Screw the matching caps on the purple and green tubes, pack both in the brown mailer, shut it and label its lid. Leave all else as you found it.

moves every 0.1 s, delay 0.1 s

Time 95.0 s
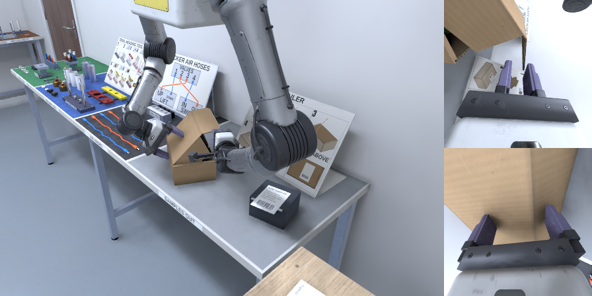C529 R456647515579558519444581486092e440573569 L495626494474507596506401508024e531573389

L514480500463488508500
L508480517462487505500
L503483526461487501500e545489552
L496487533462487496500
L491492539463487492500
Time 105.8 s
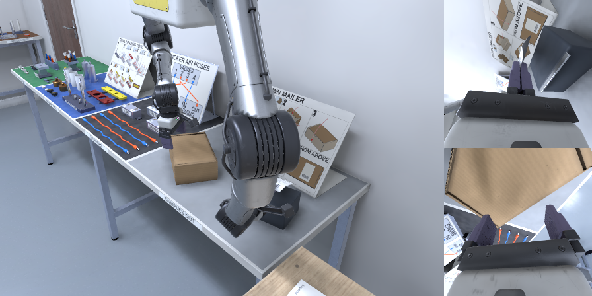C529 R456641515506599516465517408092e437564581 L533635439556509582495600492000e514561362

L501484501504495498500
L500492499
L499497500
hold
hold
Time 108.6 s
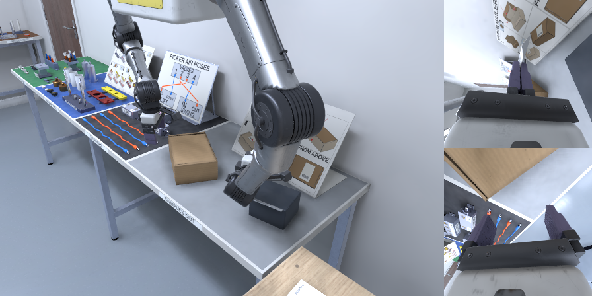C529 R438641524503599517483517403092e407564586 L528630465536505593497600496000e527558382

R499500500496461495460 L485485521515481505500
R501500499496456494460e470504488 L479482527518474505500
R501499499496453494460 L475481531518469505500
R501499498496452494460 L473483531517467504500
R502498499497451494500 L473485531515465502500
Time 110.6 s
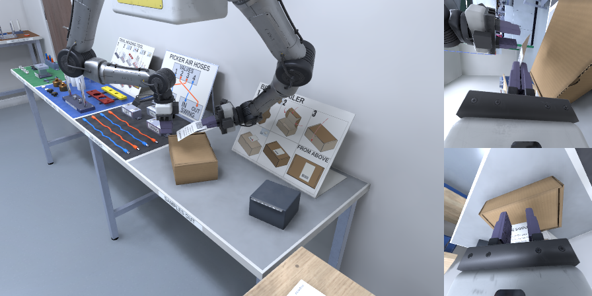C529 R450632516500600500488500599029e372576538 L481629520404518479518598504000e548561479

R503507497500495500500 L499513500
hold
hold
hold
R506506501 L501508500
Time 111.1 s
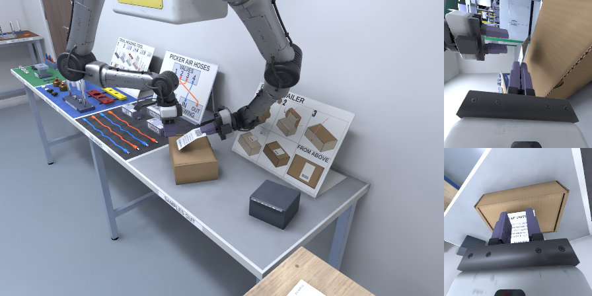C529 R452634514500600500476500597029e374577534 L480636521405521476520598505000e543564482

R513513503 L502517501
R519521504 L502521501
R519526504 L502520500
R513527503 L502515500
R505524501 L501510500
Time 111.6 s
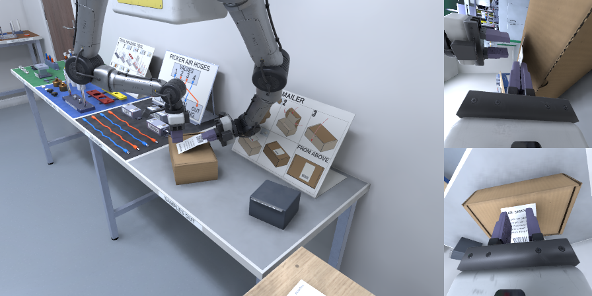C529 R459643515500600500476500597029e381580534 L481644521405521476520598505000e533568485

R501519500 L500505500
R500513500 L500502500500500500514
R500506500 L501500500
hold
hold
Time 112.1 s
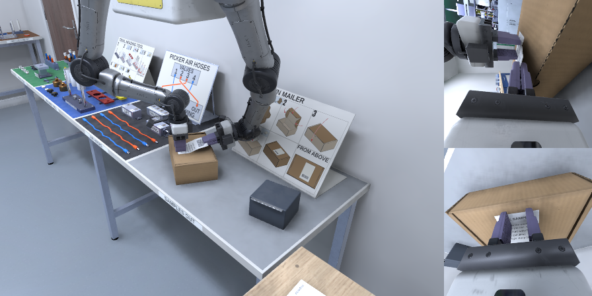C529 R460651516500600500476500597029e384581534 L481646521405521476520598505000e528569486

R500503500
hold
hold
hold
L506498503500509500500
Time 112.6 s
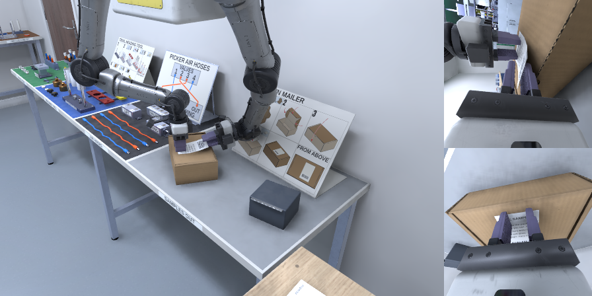C529 R460651516499600500476500597029e384582534 L481646521405521477520598505014e528569486

L513496506500518499500
L521493504500516497500
L521491501500510494500
R501499500 L520490495499512489500e544484470
R501495500 L519489490498516485500e549479461
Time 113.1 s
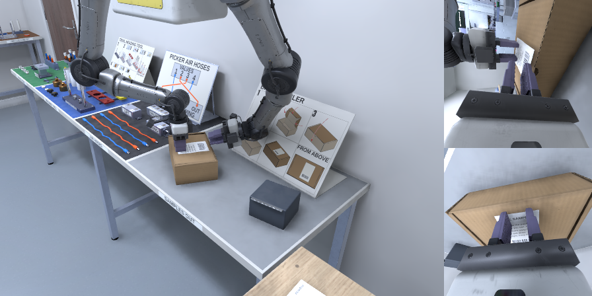C529 R460651516499600500476500597029e384582534 L488644523403525496525597500014e543566477

R506493500 L518488487498517484500
R512494503e507503497 L515489488498517484500
R517497505 L512491490498515486500
R520501504 L509493492499511490500
R516506505 L506496496499506495500
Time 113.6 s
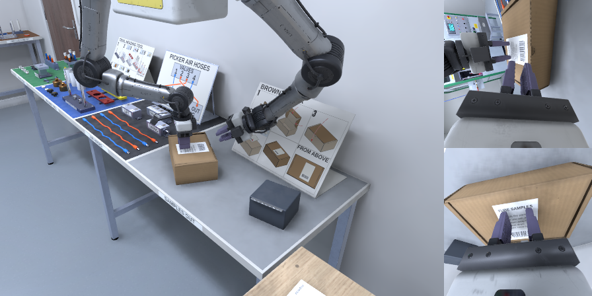C529 R465649517500600500476500597029e387583533 L497638517417552522550586486014e565554460

R509509503 L502498499500502498500
R502508501
hold
R500499500
R500495500
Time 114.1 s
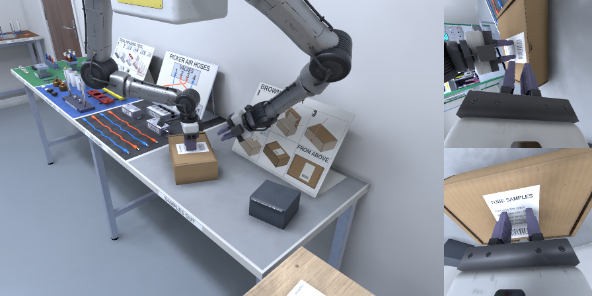C529 R469651518500600500476500597029e392584533 L498637516421556526553583483014e567551459

R505492501
R512493503
R519497504
R521502504
R516506504
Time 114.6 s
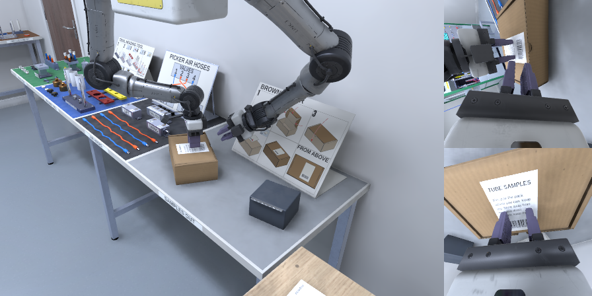C529 R475649519500600500476500597029e398585534 L498637516421556526553583483014e567551459

R508509502
R502507501
R500503500
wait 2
R501502500
R501503500
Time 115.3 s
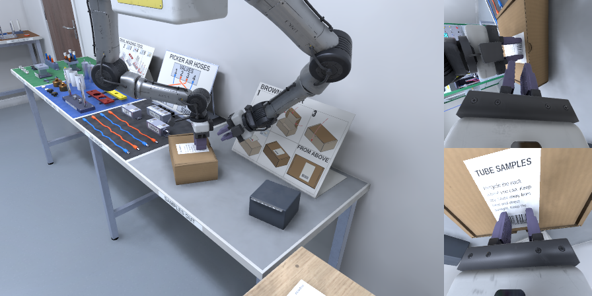C529 R479651520500600500476500597029e401585534 L498637516421556526553583483014e567551459

hold
hold
R500492500 L501496499500500500536
R500480500 L501492499
R500465500e493498500 L501488500
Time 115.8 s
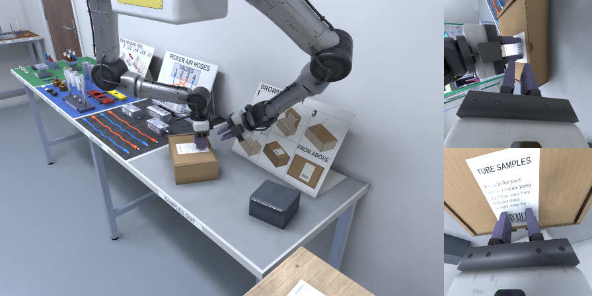C529 R479649520499600500476500597029e401585534 L498636515421556526553583483014e568551459

R500455500500500500530e494498499 L500486501
R500454500e496499501 L500487500
R500460501e499500502 L500490500
R500468501 L500494500
R501476500
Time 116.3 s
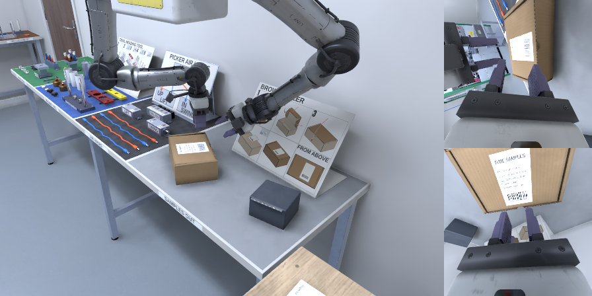C529 R478627520500600500476500597033e398585535 L498630516421556526553583483048e571546459

R501487500
hold
hold
R500500500
hold
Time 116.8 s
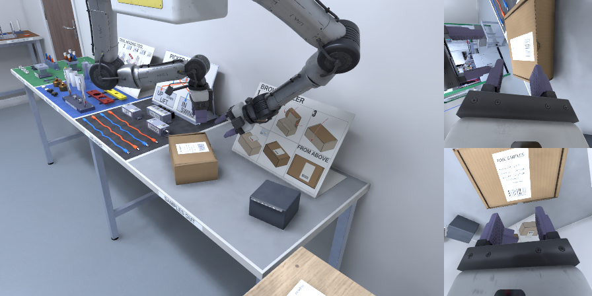C529 R479622520500600500476500597059e399585535 L498630516421556526553583483050e571546459

hold
hold
hold
hold
hold
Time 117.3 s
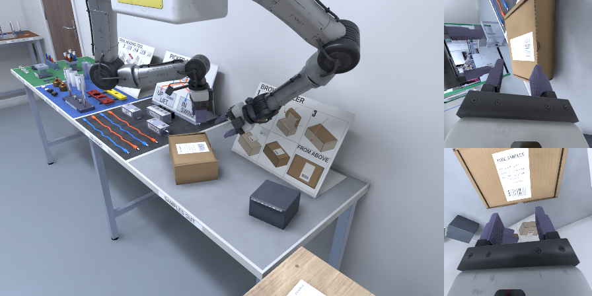C529 R479622520500600500476500597059e399585535 L498630516421556526553583483050e571546459

done
